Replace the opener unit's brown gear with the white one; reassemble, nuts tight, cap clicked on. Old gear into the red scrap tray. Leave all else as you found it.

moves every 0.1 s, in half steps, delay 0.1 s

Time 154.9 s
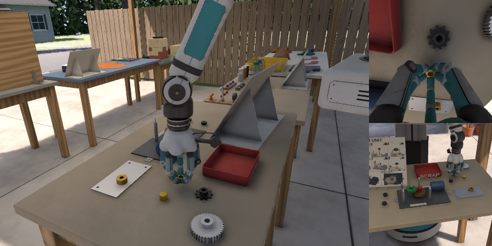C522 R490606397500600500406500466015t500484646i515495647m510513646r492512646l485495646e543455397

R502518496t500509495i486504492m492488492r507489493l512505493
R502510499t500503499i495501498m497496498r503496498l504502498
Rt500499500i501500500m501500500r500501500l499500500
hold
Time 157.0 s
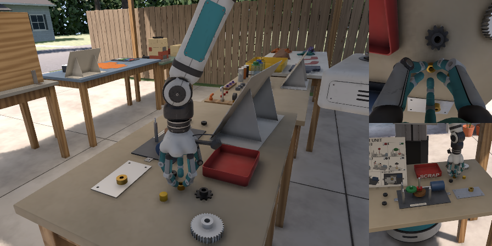C522 R490601398500600500406500467030t500477646i522493647m514518646r486519647l478492646e545451399

R498448582500510500500
R496454597500512500500
R498458603500512500500
R496460604502512499500
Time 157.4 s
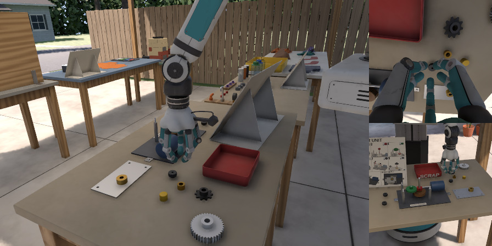C522 R489591415499600500403499474030t500477646i522493647m514518646r486519647l478492646e550445409

R496460604502514499500
R495462603500514500500
R496462604500514500500
R498462603502514499500
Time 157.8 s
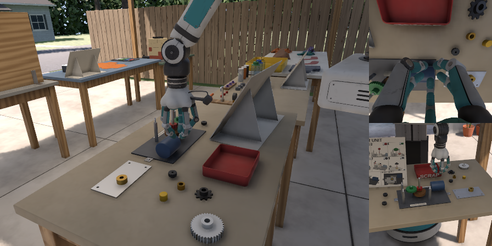C522 R488583438500600499401500484030t500477646i522493647m514518646r486519647l478492646e554444420

R498460603502514499500
R496460604500514500500
R496462604501514502500
R497466602501514502500
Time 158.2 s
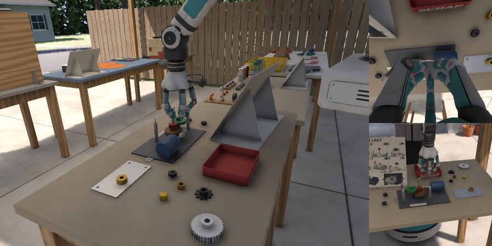C522 R487575460500600499400500494030t500477646i522493647m514518646r486519647l478492646e557445429

R496468597502514499500
R498478589502512499500
R499494573500510500500
R501518550501508502500
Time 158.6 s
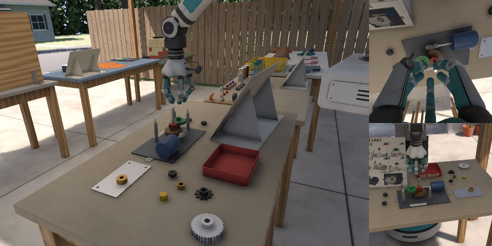C522 R486570480500600500400500504030t500477646i522493647m514518646r486519647l478492646e557449437

R501540530501506502500
R502560513
R501570504
R503566501
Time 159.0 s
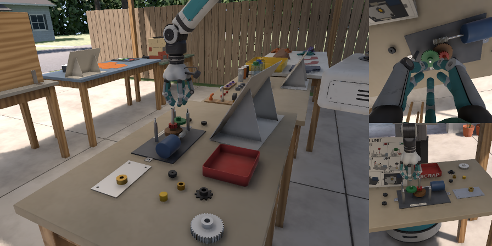C522 R486580486500600500400500507030t500477646i522493647m514518646r486519647l478492646e554457441

R503552501t500501500i499501500m499499500r502498499
R504536499t500504500i496502500m497497500r503496499l504502500
R504524499i495502500r503496500
R503510501t500504500i495502500m497496500r503496500
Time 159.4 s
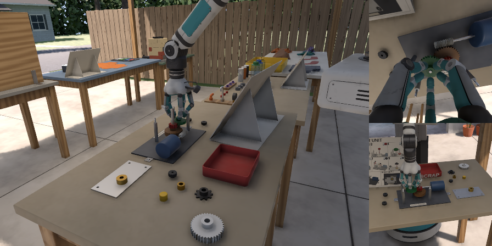C522 R486591486500600500400500507026t500479646i520494647m512517646r488516646l479493646e552463443

Rt500504500i495502500m497496500r503496500l504501500
Rt500504500i495502500m497496500r503496500l504501500
Rt500504500i495502500m497496500r503496500l504501500
Rt500504500i500500499m498498500r500500499l504501500
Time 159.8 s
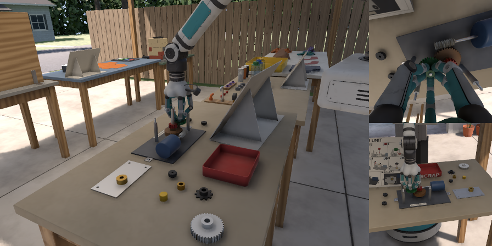C522 R486592486500600500400500507017t500484646i516495648m509513647r490513647l483495647e552463443

Rt500503498i494502496m497496497r504495496l504501497
R503498501t500507495i487504492m493490493r508489492l511504493
R502484499t500511493i480506488m489485488r512484489l517505489
R502468499t500512493
R504452499l516505490
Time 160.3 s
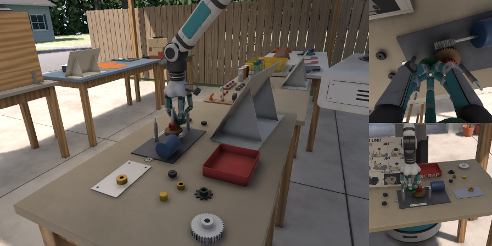C522 R486590486500600500400500507013t500485646i514496646m509511646r491511646l485495646e552461442

R504444499m490487490
R503440501
R501440502
R505444507499498498500
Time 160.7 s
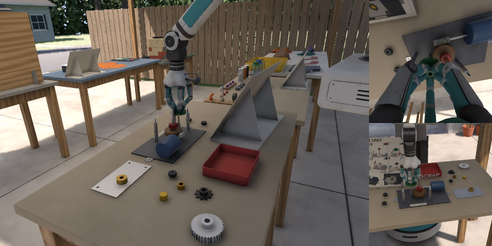C522 R486578486499600500400499507013t500485646i514496646m508511646r491511646l485495646e556454440

R512452514499496498500
R521474534500492500500
R532498553500488500500
R541522571500486500500
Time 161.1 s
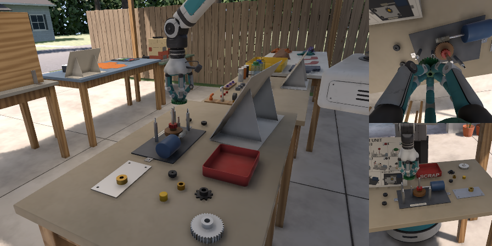C522 R489571491500600500400500503013t500485646i514496646m508511646r491511646l485495646e559452442

R546534582500484500500
R549544585500482500500
R547546587501482502500
R549548585501482502500i482504489r512487489l516504490
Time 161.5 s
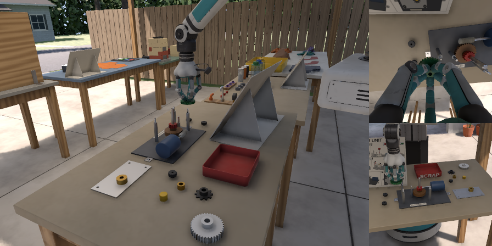C522 R498579508500600499400500490013t500485646i514496646m508511646r491511646l485495646e561460453

R548546584502482499500
R547550579502482499500
R542554576501484502500
R537556564501484502500
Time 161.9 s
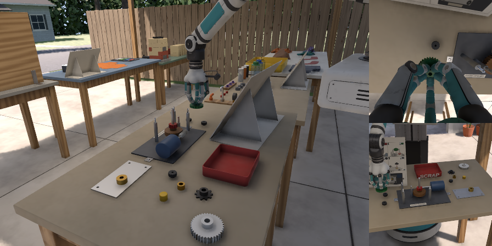C522 R508590525500600499403500477013t500485646i514496646m509511646r491511646l485495645e564473463

R529556550503486501500m489488490r512487490
R520552530503488501500
R510546515500490500500
R505532507500494500500
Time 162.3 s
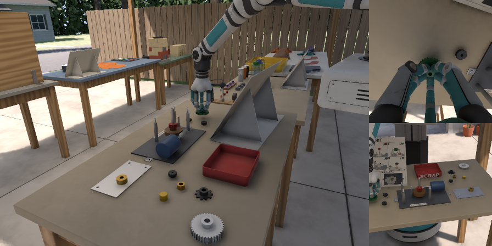C522 R513602535500600500405500468013t500485646i514496646m509511646r491511646l485495645e565484468

R503522501t500509495i486503492m492491493r509490493l512503493
R502508499t500503499i495501498m497497498r503497498l504501498
Rt500499500i501500500m500501500r500501500l499500500
R502498499
